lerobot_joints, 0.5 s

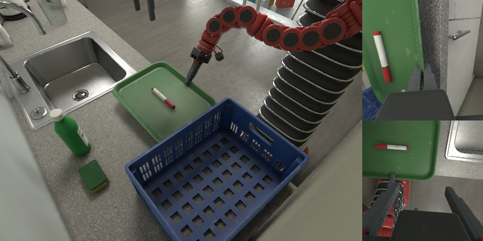R joints 74 38 -31 5 23 -39 -2, 603 -381 341, 0 0 -100, 0 -100 0, 80. L joints -84 11 19 18 -4 -32 -24, 525 -252 70, 61 2 -79, -79 -2 -61, 3. Torso joints 846. Camera 969 286 709, -37 -49 -79, -78 63 -3
{"right_j1.pos": 74.4, "right_j2.pos": 37.7, "right_j3.pos": -31.3, "right_j4.pos": 4.7, "right_j5.pos": 23.2, "right_j6.pos": -39.3, "right_j7.pos": -2.5, "right_grip.pos": 100, "left_j1.pos": -84.2, "left_j2.pos": 11.5, "left_j3.pos": 18.8, "left_j4.pos": 17.7, "left_j5.pos": -3.9, "left_j6.pos": -31.7, "left_j7.pos": -24.3, "left_grip.pos": 4, "t1.pos": 846.1}

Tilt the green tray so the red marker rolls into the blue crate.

{"right_j1.pos": 74.5, "right_j2.pos": 37.6, "right_j3.pos": -31.4, "right_j4.pos": 4.9, "right_j5.pos": 22.9, "right_j6.pos": -39.4, "right_j7.pos": -2.4, "right_grip.pos": 100, "left_j1.pos": -88.0, "left_j2.pos": 15.0, "left_j3.pos": 24.0, "left_j4.pos": 18.8, "left_j5.pos": -1.6, "left_j6.pos": -36.7, "left_j7.pos": -29.8, "left_grip.pos": 0, "t1.pos": 845.9}
